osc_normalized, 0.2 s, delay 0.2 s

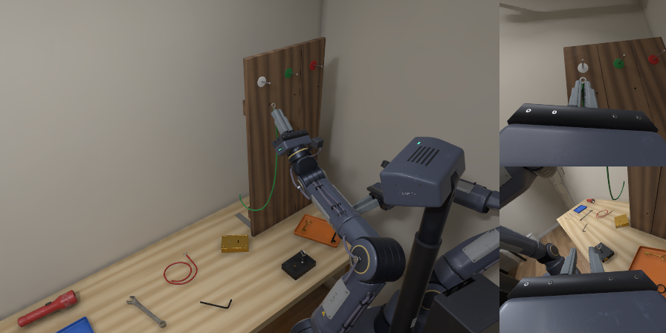R 301 -122 986, 12 95 -30, 91 -22 -34, 22. L 487 65 1285, 77 7 63, 25 -95 -19, 5. Base. Camera -392 578 1760, 76 -36 -54, -45 -89 -4

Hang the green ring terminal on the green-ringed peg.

[0.000, 0.000, 0.000, 0.000, 0.000, 0.000, 0.59, 0.038, -0.213, 0.005, 0.017, -0.058, -0.011, 1.00, 0.000, 0.000, 0.000]
